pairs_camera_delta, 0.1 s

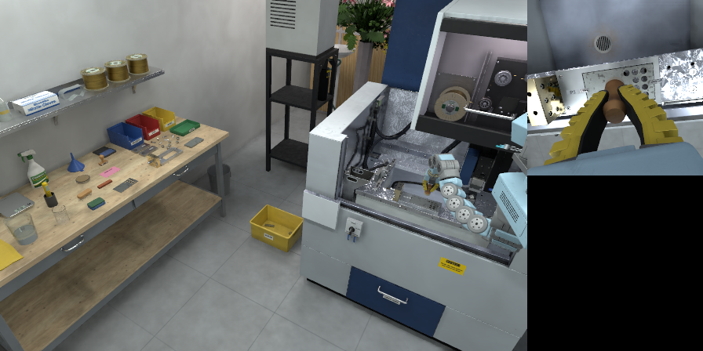R 947 79 2127, 10 68 73, 90 26 -36, 9. Base. Camera 1429, 0 -83 -56

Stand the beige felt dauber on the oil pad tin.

position x=+0 y=-15 z=-9 rotation rx=+4.0 ry=+2.1 rz=-2.2 grip=-6 | base forward=+0 left=+0 turn_left=+0.0
